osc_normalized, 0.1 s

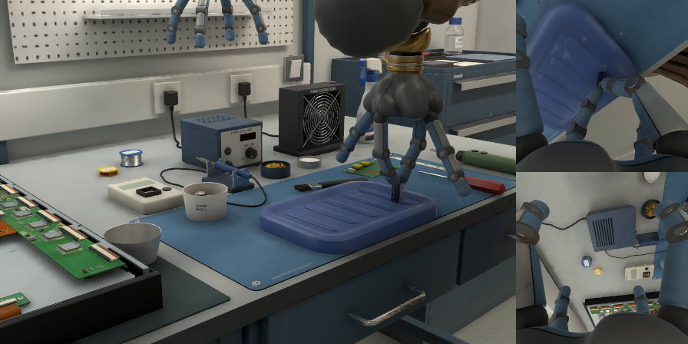R 746 -360 1090, 0 0 -100, 17 99 0, 195, tips 0 -110 179, 109 0 179, 0 109 179, -109 0 179. L 377 -6 872, 0 0 -100, -71 -70 0, 3, tips 0 12 178, 133 0 168, 0 -11 178, -128 0 172. Camera 544 1024 1168, 8 -96 -27, -100 -8 -1

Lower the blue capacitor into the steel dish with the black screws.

[0.000, 0.000, 0.000, 0.000, 0.000, 0.000, -1.00, 0.000, 0.000, 0.000, 0.000, 0.000, 0.000, 0.000, 0.000, 0.000, 0.000, 0.000, 0.000, -0.003, 0.000, 0.031, 0.000, 0.000, 0.000, 1.00, 0.000, 0.000, 0.000, -0.014, 0.000, 0.011, 0.000, 0.000, 0.000, 0.012, 0.000, 0.003]
